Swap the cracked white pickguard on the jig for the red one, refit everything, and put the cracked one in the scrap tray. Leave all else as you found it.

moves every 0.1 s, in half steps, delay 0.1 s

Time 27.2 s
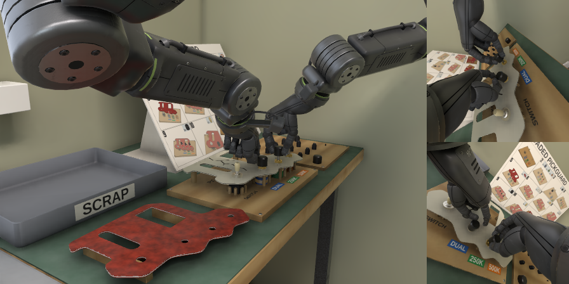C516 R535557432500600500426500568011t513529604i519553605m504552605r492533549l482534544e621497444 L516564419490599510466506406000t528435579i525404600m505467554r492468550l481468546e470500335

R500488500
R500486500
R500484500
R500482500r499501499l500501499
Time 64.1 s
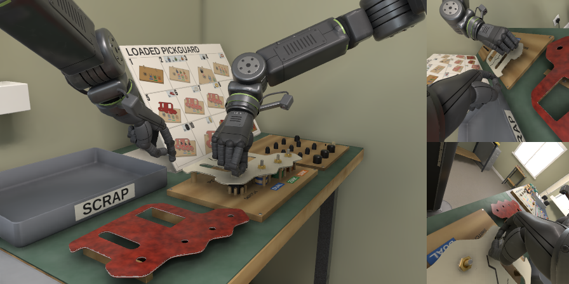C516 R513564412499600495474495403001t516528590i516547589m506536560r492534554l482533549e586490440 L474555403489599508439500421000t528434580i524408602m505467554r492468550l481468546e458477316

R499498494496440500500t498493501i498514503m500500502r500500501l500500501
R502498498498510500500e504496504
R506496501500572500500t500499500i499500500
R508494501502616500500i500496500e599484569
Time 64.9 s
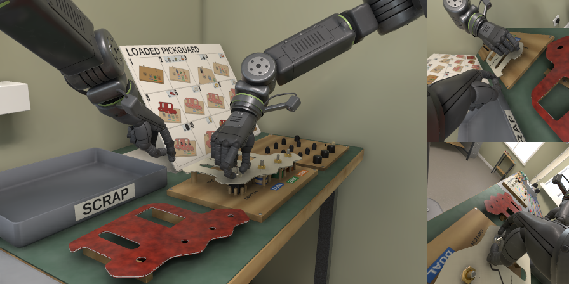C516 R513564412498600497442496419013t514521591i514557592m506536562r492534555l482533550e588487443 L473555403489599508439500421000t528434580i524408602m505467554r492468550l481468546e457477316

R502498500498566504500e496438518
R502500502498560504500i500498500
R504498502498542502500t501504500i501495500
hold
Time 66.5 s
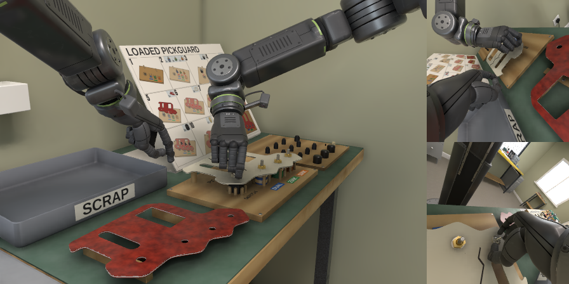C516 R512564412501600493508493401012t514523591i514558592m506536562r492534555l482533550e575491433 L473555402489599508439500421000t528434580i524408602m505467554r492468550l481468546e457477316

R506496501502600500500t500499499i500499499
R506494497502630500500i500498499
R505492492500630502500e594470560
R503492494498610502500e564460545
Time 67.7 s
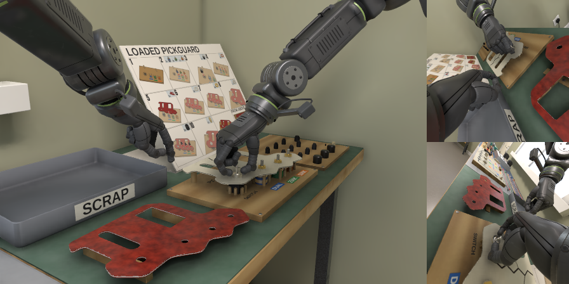C516 R512564412494600497414494449008t514525590i515554591m506536562r492534555l482533550e588475447 L473555402489599508439500421000t528434580i524408602m505467554r492468550l481468546e458477316

R505494492498442500500t500502499i500497499m500500499r500500499l501500499
R505494492498434502500m500500498r500500498l501500498
R502498498498414502500t501505498i501496498m500500497r500500497
R502500502498390502500t501505498i501496499m500500497l500500498
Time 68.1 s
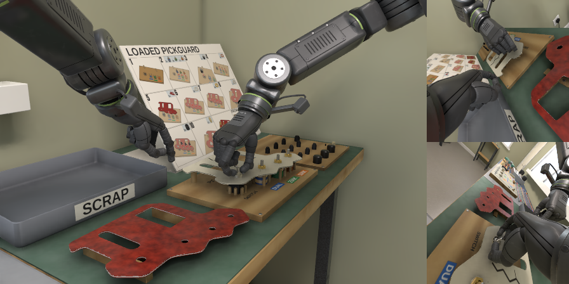C516 R513564412496600496430494429007t514525590i515552591m506536561r492534554l482533549e592485445 L473555403489599508439500421000t528434580i524408602m505467554r492468550l481468546e458477316

R500502500498368500500t501506498i501496499m500500497r500500498l500500498e396528435
R500500496498362500500i500497499r500500498
R499498494498392500500t499502499i499500500m499500500r500500499
R499498494498440500500t499498501i499506502m500500503r500500502l500500501e434496457
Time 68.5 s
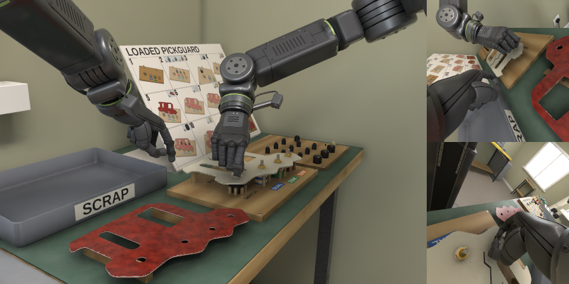C516 R513564412500600494492494400002t516527589i516547589m506536557r492534551l482533546e581491437 L473555403489599508439500421000t528434580i524408602m505467554r492468550l481468546e458477316

R500498496500510500500t498495502i499509503m500500502r500499502l500499502
R502498498502572500500t498495502i499508502m500500502r500500502l500500501
R504496498502616500500m500500503r500500502l500500501e600486567
R504494496502634500500t499499500l500500502
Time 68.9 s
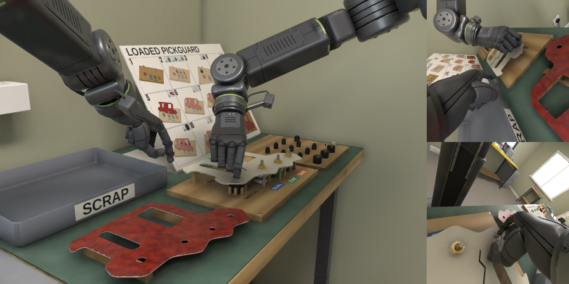C516 R512564412500600494489494401011t515522591i515556591m505536560r492533553l482532548e577491435 L473555402489599508439500421000t528434580i524408602m505467554r492468550l481468546e457477316

R505492494498622502500
R505494494498598504500r500501501
R502496498498576504500e525452527
R502498500498564504500
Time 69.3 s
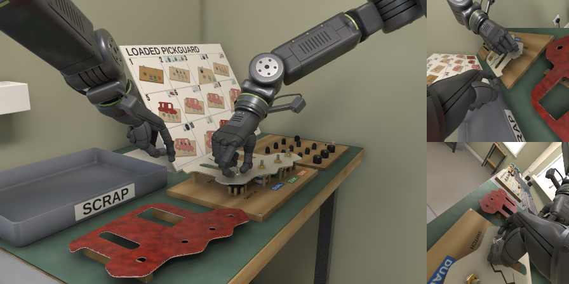C516 R513564412497600496433495426012t514522591i515557592m505536562r492534555l482532550e591486444 L473555403489599508439500421000t528434580i524408602m505467554r492468550l481468546e457477316

R502500502500558502500t500501500i500499500
R506500503498544502500t500503500e460430502
R506498501t500504499i500497499
R506498499498500500500t500503500i500497500
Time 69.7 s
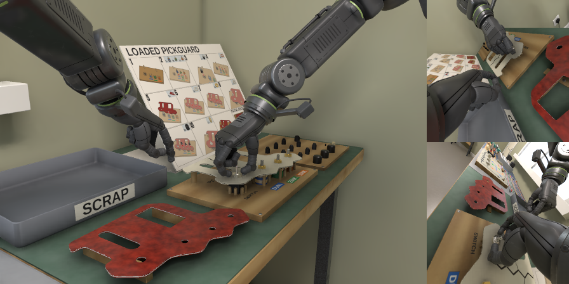C516 R512564412495600498416494446011t514523591i515556591m505536562r492534555l482532550e588475446 L473555402489599508439500421000t528434580i524408602m505467554r492468550l481468546e457477316

R505496494500476500500t500501499i500498499
R505496492500458500500t501502499i501497499m500500498r500500498l500501499
R503494492498448500500l501501498
R503494492498446500500t501503499i501497499m500500497r500500497e510558485
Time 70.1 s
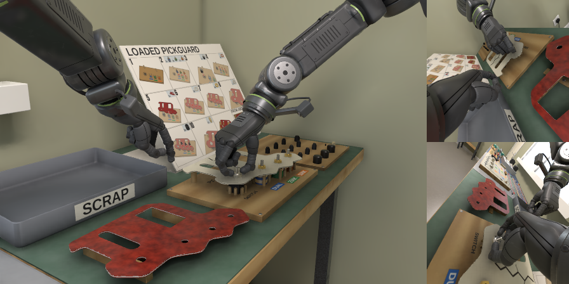C516 R512564412495600497419494442007t514525590i515553591m505536562r492534555l482533549e590478446 L473555402489599508439500421000t528434580i524408602m505467554r492468550l481468546e457477316

R501496494498432500500t500504498i500497499l500500498e486550476
R500498500498406500500t500506498i500497499m500500498r500500498l500500498
R500500502498380500500t500507497i500496499m500500498r500500498e419538445
R500500500498362502500t499501500i499503502m500500502r500500502l500499502e385522428
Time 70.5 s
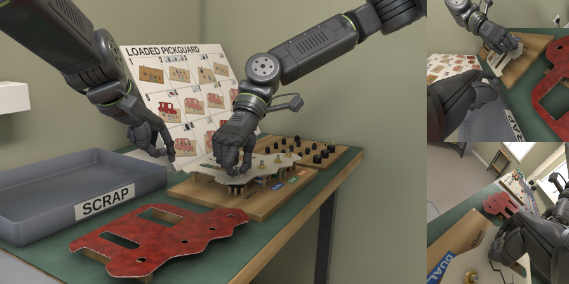C516 R513564412497600496443495418004t515526590i515550589m506536559r492534552l482533547e590487444 L473555403489599508438500421000t528434580i524408602m505467554r492468550l481468546e457477316

R498500496496374502500t498492502i498509502
R499498494498414500500t498490502i498512503
R500500496t498491501i498512502m500500502r500500502l500500501
Rt499497500i499505501m500501502l500500501
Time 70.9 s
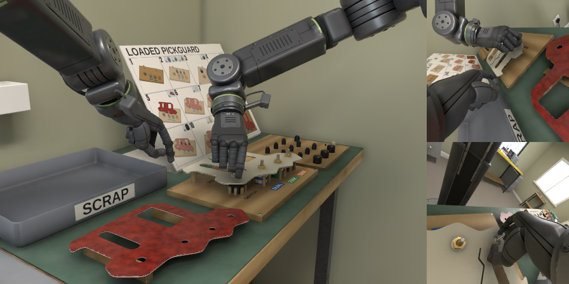C516 R512564411501600493508493401014t514520591i514558592m506536561r492534554l482532549e575490434 L473555402489599508439500421000t528434580i524408602m505467554r492468550l481468546e458477316

R506498501500494500500i500500499
R504498500i500498500
Rt501501500
Ri500499500
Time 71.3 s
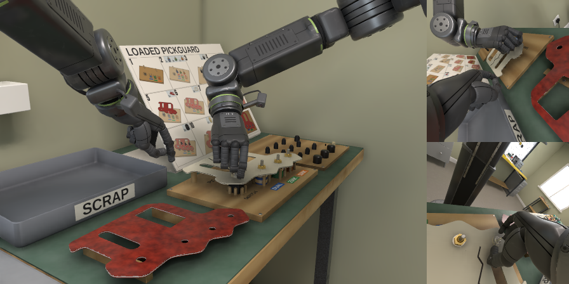C516 R513564412501600493512493401017t513518591i514560592m506537562r492534555l482532550e573490432 L473555403489599508438500421000t528434580i524408602m505467554r492468550l481468546e457477316

hold
R502498500502514500500t500500499i500499499
R500498502502544500500t500504499i501496499m500500499l500501500e535498528
R500498502502576500500t500500499i500499500m500499500
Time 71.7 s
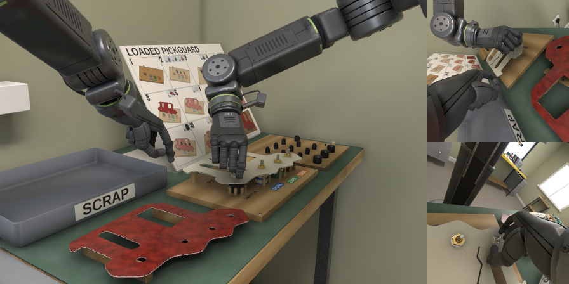C516 R512564412501600493509493401016t514519591i514559591m506537562r492534555l482532550e573490432 L473555402489599508439500421000t528434580i524408602m505467554r492468550l481468546e458477316

R502496500500596502500t500504499i500496499m500500499r500500499e580488559
R504496500500606502500t500500501i500501501m500500501r500500501
R504498500498608502500t500502500i500498500m499500500r499500500
R504498500498594502500t500500501i500499501m500500501r500500501
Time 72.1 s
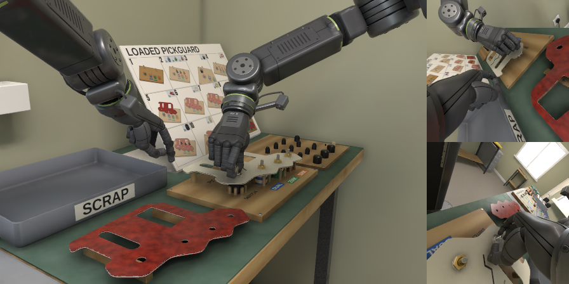C516 R512564412499600495469495405012t514522590i514556591m506537562r492534555l482533550e583489440 L473555403489599508439500421000t528434580i524408602m505467554r492468550l481468546e457477316

R504498500496564504500t501504500i501495500
hold
R502498498498514502500t500504500i500495500
Rt500501500i500495500
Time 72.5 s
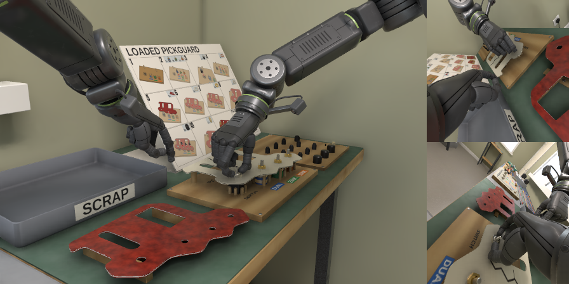C516 R512564412496600495433493426007t515525591i515552591m506537563r492534556l482533550e591486445 L473555402489599508439500421000t528434580i524408602m505467554r492468550l481468546e457477316

R502500498t500500499i500499499
Rt501503498i501497498m500500498r500500498l501500499
Rm500500497l501500498
R502500498500490500500t501505499i501496499r500500498e492504495
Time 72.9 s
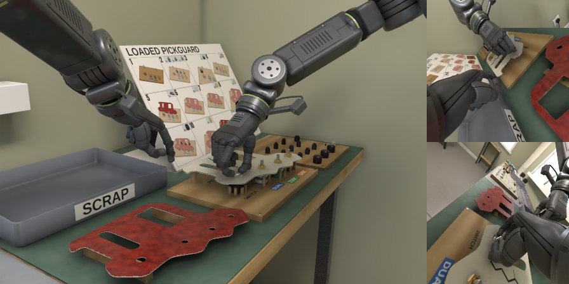C516 R512564412496600495432493427007t515525590i515551591m506537562r492534555l482533549e591485445 L473555402489599508439500421000t528434580i524408602m505467554r492468550l481468546e457477316

R502498498500472500500m500500498r499500498e485514488
R502498496500454500500m500500498l500500499
R502500496500442500500t500504498r500501498
R502500498500438500500
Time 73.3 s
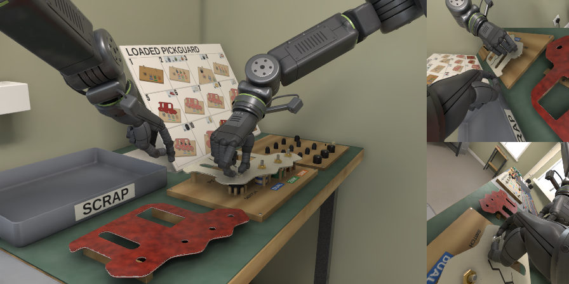C516 R512564412497600494443493418006t515525591i515551592m506537559r491534553l482533547e590487444 L473555402489599508439500421000t528434580i524408602m505467554r492468550l481468546e458477316

R502500498500436500500e449514469
R502500498500434500500
R502500498500434500500
R502500498500434500500
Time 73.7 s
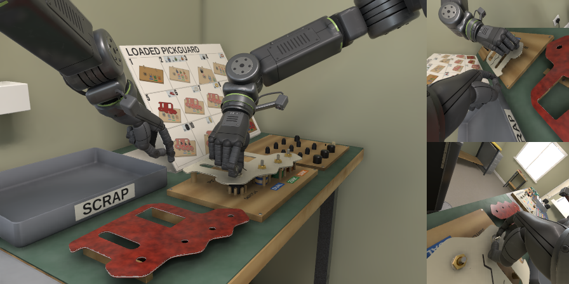C516 R512564412499600494474493404006t515525590i516551592m506537558r492535551l482533547e583489439 L473555402489599508439500421000t528434580i524408602m505467554r492468550l481468546e457477316

R502500498500434500500
R502500498500442500500
hold
Rt499502500i500497499
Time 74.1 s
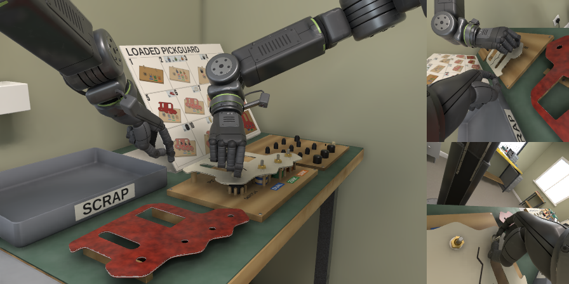C516 R512564412500600493503493400006t516525590i516551592m506537558r492535551l482533547e574490433 L473555402489599508439500421000t528434580i524408602m505467554r492468550l481468546e457477316

R504500498500492500500t499500500i500499500
Rt500499500i500501500
Rt500498500i500502500
Rt500497500i500503500
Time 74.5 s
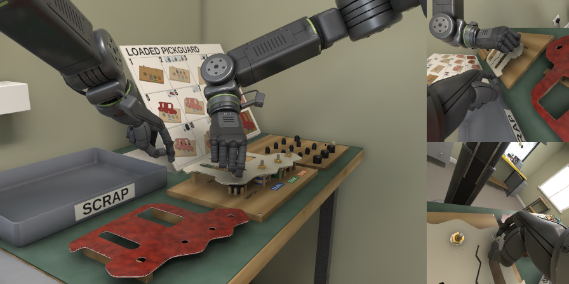C516 R512564412501600493512493401007t515525590i515551592m506537558r492535551l482533547e572491431 L473555403489599508439500421000t528434580i524408602m505467554r492468550l481468546e458477316

Rt500496501i500504500
Rt499496500i499506500m500500501r500500501l500500501
Rt499498500m500500503r500500502
Rt499499500r500499503l500500501
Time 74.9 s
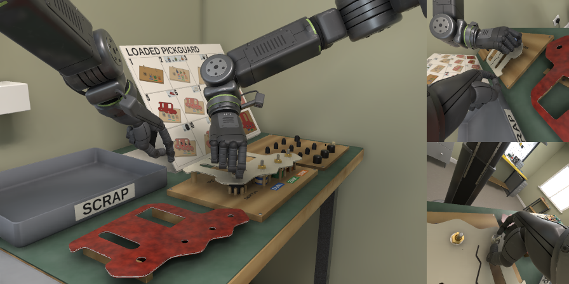C516 R512564412501600493513493401014t515520590i515557592m506537559r492535552l482533547e572491431 L473555402489599508439500421000t528434580i524408602m505467554r492468550l481468546e457477316

R502498500m500500503l500500501
Rl500500501
Rr500500501l500500501
Rl500500501
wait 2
R504498500502544500500t500501500i500499499e539496532
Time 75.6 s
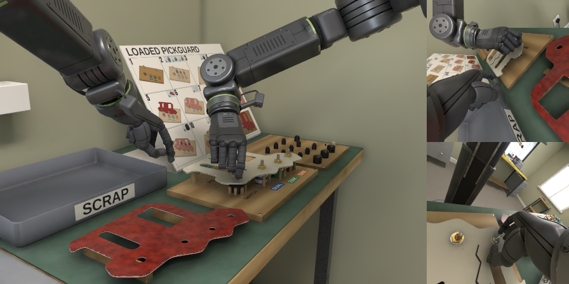C516 R512564412501600493512493401015t514520590i514559592m506537562r492534555l482533549e572491431 L473555402489599508439500421000t528434580i524408602m505467554r492468550l481468546e457477316

R506496501502588500500t500504499i500496498m500500499r500500499e580488563
R508494501502626500500t500501500i500499500m499500500r499500500
R512492499500638502500t500504499i500496499m500500499r500500499e613466576
R512494497498626504500t500500501i500501501m500500501r500500501e587460557
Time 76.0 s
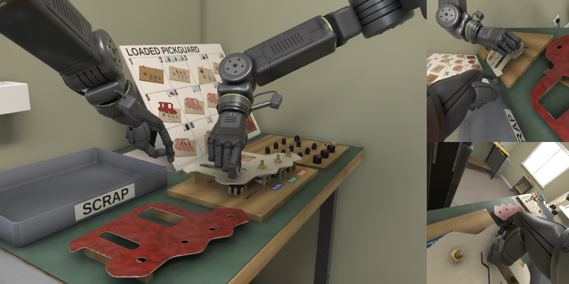C516 R512565412499600496471496405012t514522590i514557591m505537562r492534555l482533549e580489438 L473555402489599508438500421000t528434580i524408602m505467554r492468550l481468546e457477316

R508494499498608504500e548444541
R504496498496592504500e500422524
R504498500498576504500t500503500i500496500
R504498500496552504500t500502499i500498499
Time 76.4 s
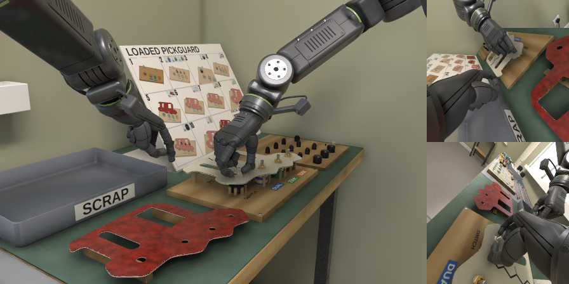C516 R513564413496600497423495437012t514522591i514557591m505537563r492534556l482533549e590481446 L473555402489599508439500421000t528434580i524408602m505467554r492468550l481468546e458477316

R504496498498522504500t500500499i500499500
R504496496498488502500t500501500i500499500
R504496496500462500500t500503499i500496499m500500499r500500499
R506496499500446500500t501507498i501493497m500500497r500500497l500500498e557606496
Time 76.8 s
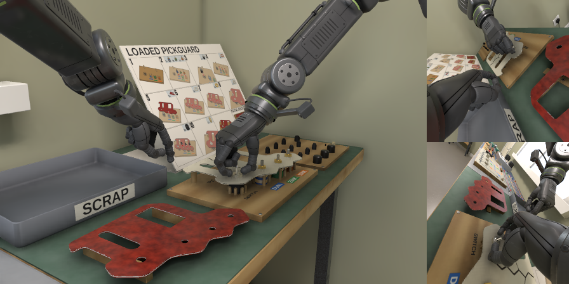C516 R512564412494600497416494446010t514523590i515555591m505537563r492534556l482533549e585471446 L473555402489599508439500421000t528434580i524408602m505467554r492468550l481468546e457477316

R506496499498436500500t501509496i501492496l501500498
R500496496498416500500t501507497i501495498m500500497
R494498497498392500500t501507497i501496499m500500497r500500498l501501498e440550454
R494500497498370500500t499498501i499504503m500500499r500500499l500500499
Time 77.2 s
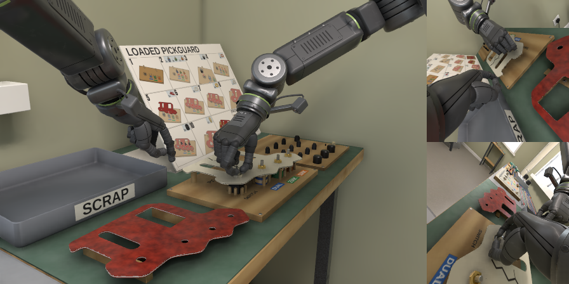C516 R513564412497600496440495420002t516528589i516549589m505537559r492534553l482533548e591486445 L473555403489599508439500421000t528434580i524408602m505467554r492468550l481468546e458477316

R498500496496360500500t499497501i499506503m500500504r500500503l500499502
R501500494496386500500t498492502i498511503r500501503
Rt499494501i498512503m500500503r500500503
R502498496500496500500i498511503l500500501e490498495
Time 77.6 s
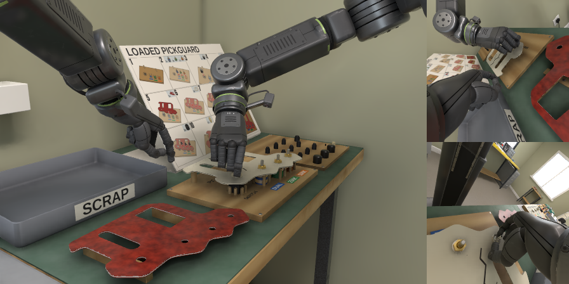C516 R512564412500600493503493400009t514523591i515554590m505536562r492534555l482533549e577491435 L473555402489599508439500421000t528434580i524408602m505467554r492468550l481468546e458477316

R502496498502560500500i499503501l500500501e550492537
R504494500502608500500t500501500i500498500
R508494499500634502500t500501500i500496499e609476572
R508494499498630502500
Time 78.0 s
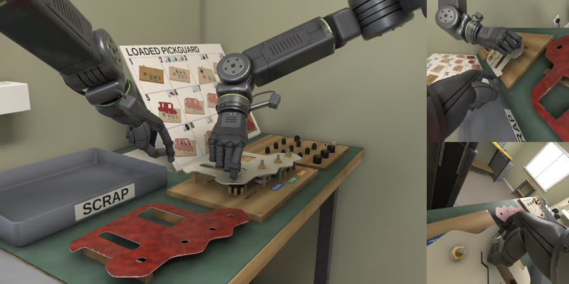C516 R512564412500600495484495401014t514521591i514560592m505536562r492533556l482532550e580490437 L473555402489599508438500421000t528434580i524408602m505467554r492468550l481468546e458477316

R508494499498610504500
R506496501498590504500i500499500
R502498500498578504500e482414518
R504498500498562504500t501503500i501495500
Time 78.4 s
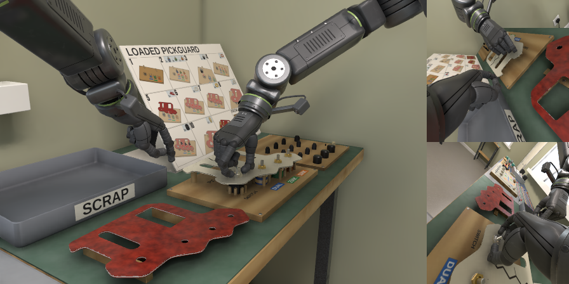C516 R513564413496600497426495433012t514522591i514557592m505536562r492533556l482532550e591484445 L473555402489599508439500421000t528434580i524408602m505467554r492468550l481468546e458477316

Rt501504500
R504496496498510502500t500501500i500499500
R502496496498478500500t500502498i500497498r500500499l500500499
R505496494498456498500t500503498i500496498m500500498r500500498l500501498
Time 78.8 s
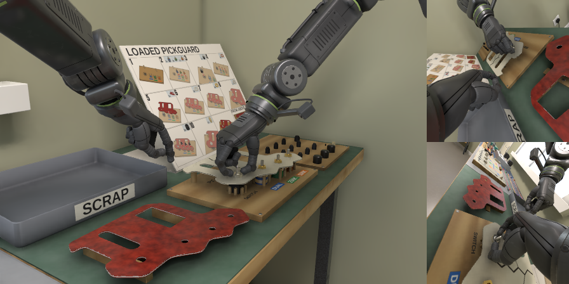C516 R512564412494600498414494449008t515525591i515554592m505536562r492533556l482532550e584470446 L473555402489599508439500421000t528434580i524408602m505467554r492468550l481468546e457477316

R506494497498440500500m500500497r500500497
R506494497498428500500t501505499i501497499l501500498
R500498496498404500500t501505498i501495498m500500497r500500498l500500498
R496500498498382500500t501506498i501494497r500500498e425546446
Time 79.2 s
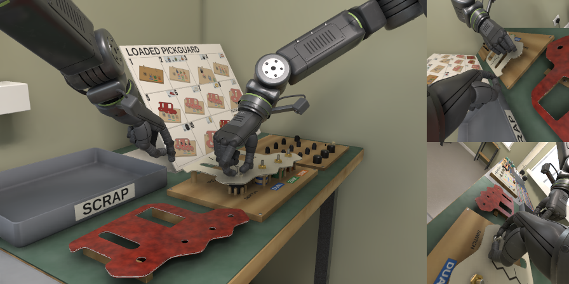C516 R513564412496600496430495429006t514526590i515552591m505536559r492534553l482533548e592485445 L473555403489599508439500421000t528434580i524408602m505467554r492468550l481468546e457477316

R498500496496364502500i501493497m500500497r500500498l500500498
R502500496496366502500t500505498i501495498m500500499
R502500496496400502500t500501500i501499500m500500501r500500501l500500501
R502500498498452500500t500499500i500501500l500500501
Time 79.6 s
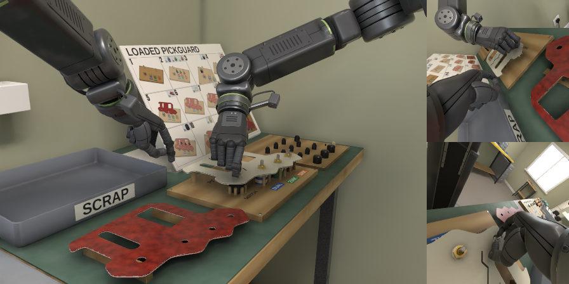C516 R512564412500600494495494400006t515526590i515552591m506536557r492533551l482533545e580491437 L473555402489599508439500421000t528434580i524408602m505467554r492468550l481468546e457477316

R502498498500524500500t500498500i500502500e515496514
R502498498502582500500t499498500i499503500
R506496499502622500500t499498500i499503500
R510494499502634500500e606472567
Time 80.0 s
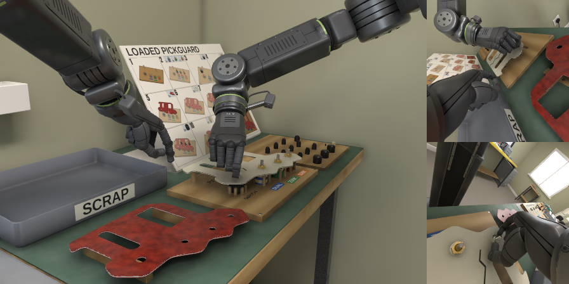C516 R512565412499600494486494401009t514524590i515554591m505536558r492533552l482533547e578491435 L473555402489599508438500421000t528434580i524408602m505467554r492468550l481468546e457477316

R508492499498620502500i500502500m500500501r500500501l500500501e581462555
R506494499498598504500m500500503r500500502
R504496500498578504500m500500503l500500501
R504498502500568502500t500499501m500500503r500500502l500500502
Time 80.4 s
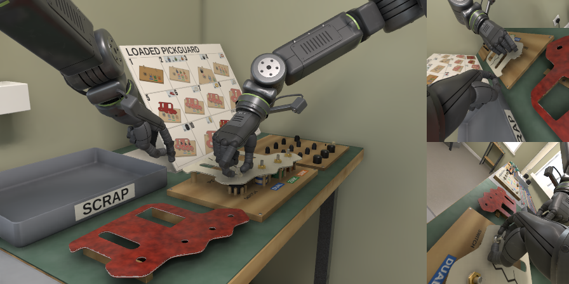C516 R513564412496600496431495428011t514523590i515557591m505536560r492533553l482533547e591486445 L473555402489599508439500421000t528434580i524408602m505467554r492468550l481468546e458477316

R506498503498554502500t500504501i500496501r499500502l500500503e473432509
R506498501498536502500t500502500i500498500l500500502e479454504
R504498496498510502500t500501500i500499500
R503498494498480500500i500499499
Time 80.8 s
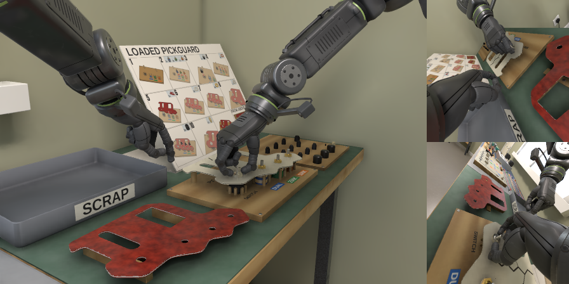C516 R513564413495600498415494448008t514525591i515555592m505536562r491533555l482533550e589476447 L473555402489599508439500421000t528434580i524408602m505467554r492468550l481468546e457477316

R503496492500458500500t501503498i501495498m500500499r500501499l501500499
R503494492498444500500t501504498i501494498m500500497r500500497l501500498
R503494492498436502500t500501500i500501501m500500501r501500500l501500500
R500496496498416500500t500502500i500498500m500500501
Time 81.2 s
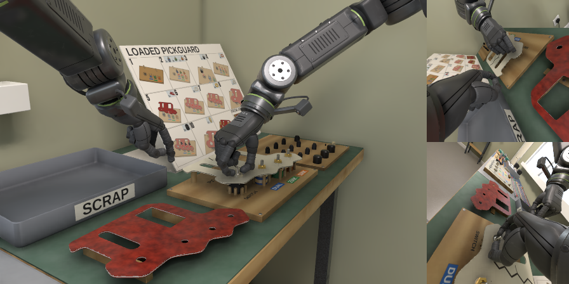C516 R513564412496600497426495433006t515526590i515552591m506536560r491534554l482533549e592482446 L473555403489599508439500421000t528434580i524408602m505467554r492468550l481468546e457477316

R498498498498390502500t501506498i501495498m500500499r500501499l500500499
R498500498498368500500t501508496i502492496m500500497r500500497l500500498e398532435
R500502498496360500500t500507497i501493497m500500498r500500498
R500500496496388500500t500503499i500497499m500500501r500500501l500500501e391502428
